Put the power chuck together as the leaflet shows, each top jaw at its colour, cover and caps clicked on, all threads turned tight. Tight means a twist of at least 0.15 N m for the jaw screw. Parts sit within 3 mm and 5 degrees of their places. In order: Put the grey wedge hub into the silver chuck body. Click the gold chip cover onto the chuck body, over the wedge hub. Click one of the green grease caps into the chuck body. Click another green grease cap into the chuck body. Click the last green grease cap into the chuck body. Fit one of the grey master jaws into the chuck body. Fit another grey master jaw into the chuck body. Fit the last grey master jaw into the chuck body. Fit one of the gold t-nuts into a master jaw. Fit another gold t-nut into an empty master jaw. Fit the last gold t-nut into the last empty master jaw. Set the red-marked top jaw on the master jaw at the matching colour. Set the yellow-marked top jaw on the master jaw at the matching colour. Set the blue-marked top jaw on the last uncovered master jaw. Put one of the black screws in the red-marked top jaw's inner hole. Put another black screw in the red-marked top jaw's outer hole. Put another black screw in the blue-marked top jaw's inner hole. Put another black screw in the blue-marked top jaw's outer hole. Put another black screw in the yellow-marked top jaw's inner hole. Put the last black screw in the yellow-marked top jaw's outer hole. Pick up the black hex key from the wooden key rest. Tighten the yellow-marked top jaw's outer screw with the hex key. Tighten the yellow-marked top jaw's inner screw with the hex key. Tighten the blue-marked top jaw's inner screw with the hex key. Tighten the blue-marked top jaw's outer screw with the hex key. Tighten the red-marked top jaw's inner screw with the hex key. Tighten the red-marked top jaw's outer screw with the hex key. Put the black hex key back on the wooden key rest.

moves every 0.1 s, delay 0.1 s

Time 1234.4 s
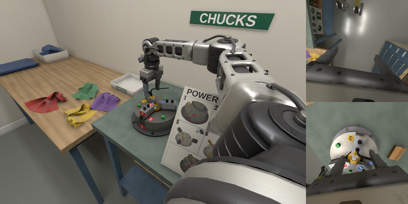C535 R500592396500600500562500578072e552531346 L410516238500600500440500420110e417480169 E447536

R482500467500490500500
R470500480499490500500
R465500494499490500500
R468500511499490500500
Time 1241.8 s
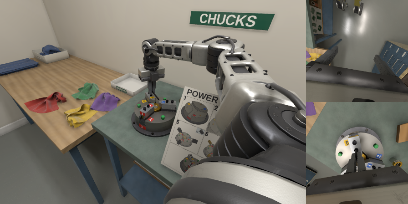C535 R499592398500600500592500539005e549531347 L410516238500600500440500420110e417480169 E447536

R500491500
R500492500
R500493500
R500495500
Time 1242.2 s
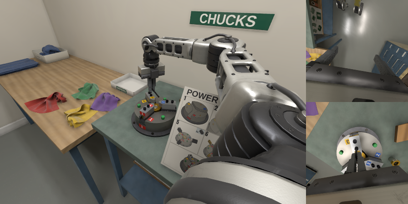C535 R499589398500600500592500539005e549530347 L410516238500600500440500420110e417480169 E447536

hold
hold
hold
R506500495500504500500
R513500490500508500500
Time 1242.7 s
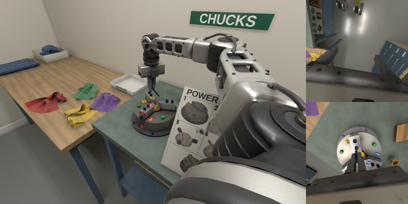C535 R499588398500600500592500539005e549530347 L410516238500600500440500420110e417480169 E447536

R522499483500512501500
R527500478499515501500
R529501476499517500500
R527501478499516499500
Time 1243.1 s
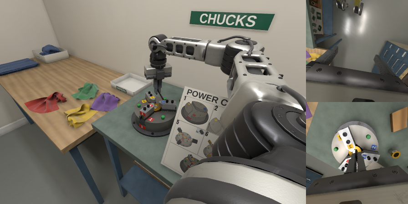C535 R507588391499600500597500523005e561531343 L410516238500600500440500420110e417480169 E447536

R521500483500513500500
R514500489500509500500
R507500494
hold
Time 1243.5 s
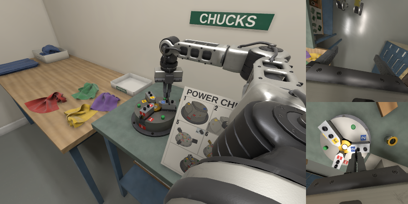C535 R516588384500600500600500504005e572533338 L410516238500600500440500420110e417480169 E447536

hold
hold
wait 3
R500502500500502500500
R501505499500503501500
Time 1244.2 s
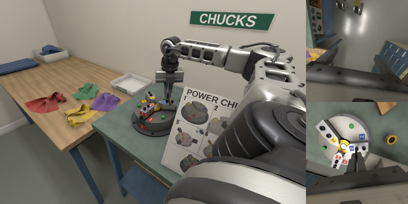C535 R517588383500600500600500503005e572534337 L410516238500600500440500420110e417480169 E447536

R501505499
R501504499
R500504500
R500503500500501500500
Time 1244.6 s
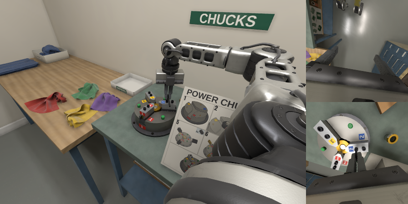C535 R517590383499600500600501501005e573534337 L410516238500600500440500420110e417480169 E447536

R500502500500504500500
R499502500500506500500
R499501500500508500500
R499500500500508500500
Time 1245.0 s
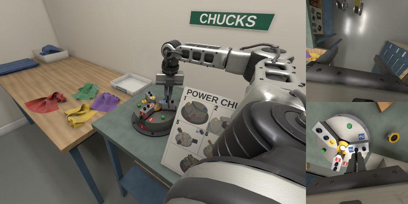C535 R517591383499600500600501496005e573534337 L410516238500600500440500420110e417480169 E447536

R499500500500508500500
R499500500500507500500
R500501500500502500500
R500503500500498500500
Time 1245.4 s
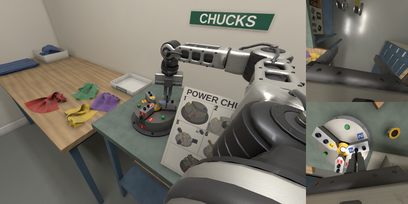C535 R517591383499600500599501484005e573534337 L410516238500600500440500420110e417480169 E447536

hold
R500502500500501500500
hold
hold
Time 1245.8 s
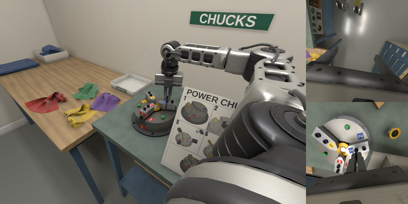C535 R517592383499600501599501485005e573534337 L410516238500600500440500420110e417480169 E447536

R500500500
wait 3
R500500500500500500540
R500500500500500500540
R500500500500500500540
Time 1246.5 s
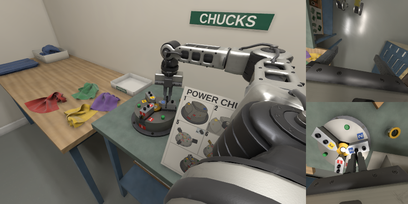C535 R517592383499600500599501484023e573534337 L410516238500600500440500420110e417480169 E447536

R500500500500500500527
hold
hold
R499500500500499500500
R495500491500490500500
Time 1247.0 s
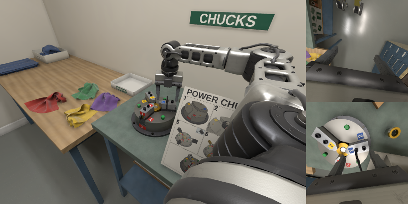C535 R517592383499600500599501484072e573534337 L410516238500600500440500420110e417480169 E447536

R489500481499479499500
R483500476500472499500
R478500477500468500500
R475500484500461500500
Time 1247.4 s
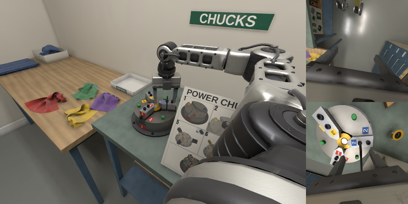C535 R512592377500600500599500511072e573534337 L410516238500600500440500420110e417480169 E447536

R473500493500455500500
R477500508500459500500
R486501523499468500500
R500500532500482500500
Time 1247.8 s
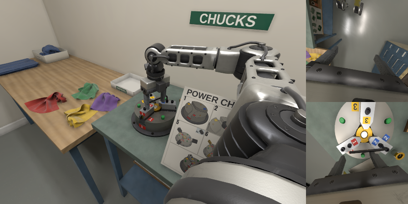C535 R501592375500600500572500569072e564533342 L410516238500600500440500420110e417480169 E447536

R513500534500493500500
R526500526
R535500514
R538500497
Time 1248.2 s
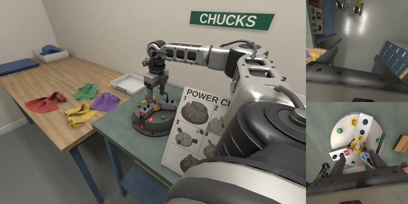C535 R506592386500600499564501577072e563533342 L410516238500600500440500420110e418480169 E447536

R534500482
R521500470
R507500463
R490501465
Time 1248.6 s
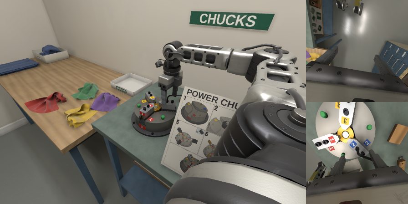C535 R519592381500600500564500577072e575534335 L410516238500600500440500420110e417480169 E447536

R476501471
R466500485
R462500500
R467500516
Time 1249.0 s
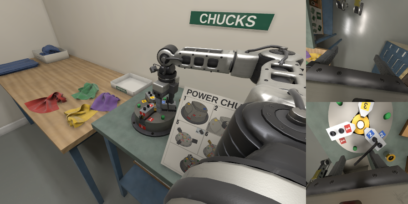C535 R511592369500600500564500576072e575534336 L410516238500600500440500420110e417480169 E447536

R476500529e470494516 Le500500500
R491500535
R506499537
R522501529
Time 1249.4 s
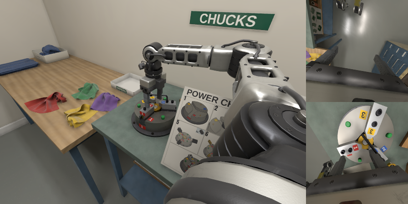C535 R501592379500600499565500576072e563532343 L410516238500600500440500420110e418480169 E447536

R533501519
R538501502
R536500486
R525500473
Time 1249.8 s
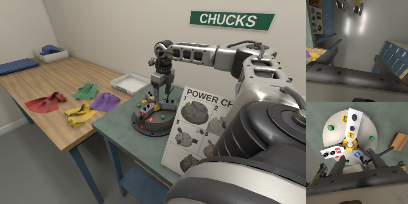C535 R513592387500600499564501576072e568533340 L410516238500600500440500420110e417480169 E447536

R512500465
R495500464
R480500468
R468500481
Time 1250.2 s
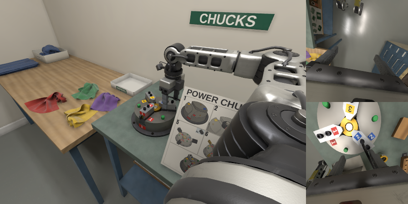C535 R519592374500600500564500576072e578535333 L410516238500600500440500420110e417480169 E447536

R462500495
R465500512
R472501525
R487501534
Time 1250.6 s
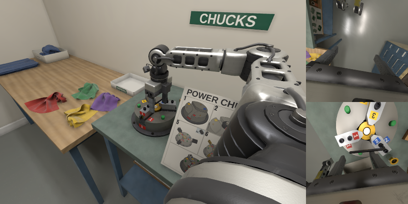C535 R505592371500600500565500576072e569534339 L410516238500600500440500420110e417480169 E447536

R502500537e484496506
R518500532
R530500523
R537500507
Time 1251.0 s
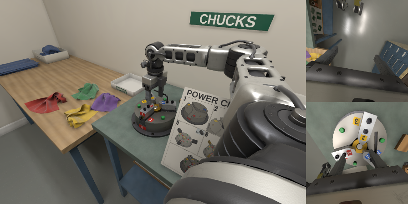C535 R504593385500600499564501576072e562533343 L410516238500600500440500420110e417480169 E447536

R537500491
R528500476
R517500466e529506480
R500500463e518505487
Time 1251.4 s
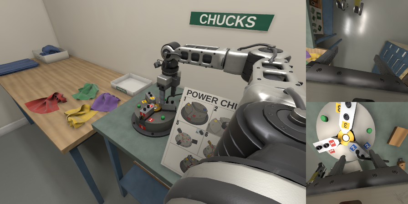C535 R518593383500600500564500576072e574534337 L410517238500600500440500420110e417480169 E447536

R484500466e505502496
R471500477
R463501490
R463500507
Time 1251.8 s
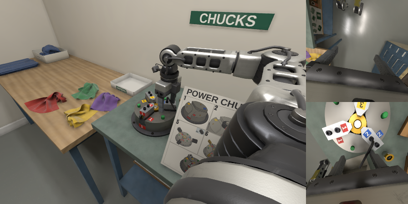C535 R514592369500600500565500576072e577534335 L410516238500600500440500420110e417480169 E447536

R469500522e468495519
R484500531500495500500e475494513 Le499499499
R501501535500488501500
R522500530500474501500
